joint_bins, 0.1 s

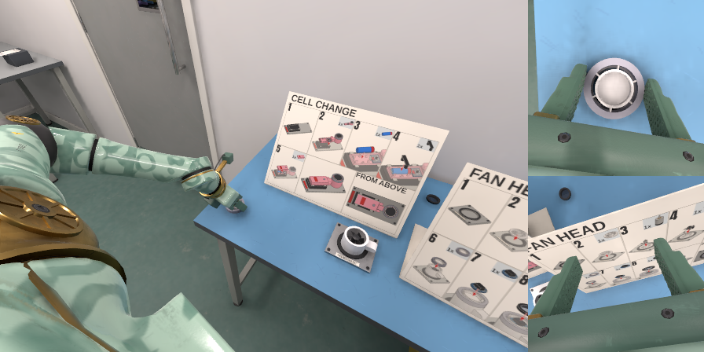R joints 118 34 -103 85 -119 86 26, 634 -194 341, 46 1 -89, 1 -100 0, 74. L joints 37 79 -65 109 -148 45 35, 439 423 21, 47 -2 -88, -4 -100 1, 58. Torso joints 324. Base. Head 40 44. Camera 134 53 584, 55 46 -69, 64 -77 0

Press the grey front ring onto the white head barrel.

128 128 128 128 128 128 128 172 128 128 128 128 128 128 128 104 128 128 128 128 128 128
